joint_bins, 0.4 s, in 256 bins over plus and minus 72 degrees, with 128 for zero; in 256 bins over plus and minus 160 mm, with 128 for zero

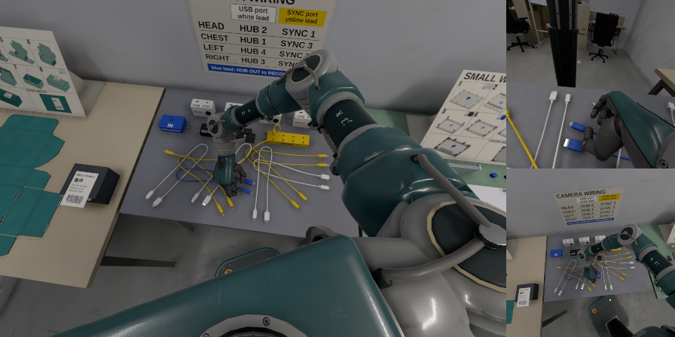R joints 71 15 -127 65 -47 70 85, 365 -58 29, -32 -33 -89, -72 69 0, 9, tips 18 30 106, 18 64 108, 6 44 74, -10 40 66, -22 40 59. Torso joints 843. Base. Head -18 65. Camera 112 -21 741, 39 -13 -91, -31 -95 0

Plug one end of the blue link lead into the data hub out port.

124 128 129 129 117 123 136 24 128 128 128 128 128 128 128 128 128 128 128 128 128 128 128 128 128 128 128 128 128
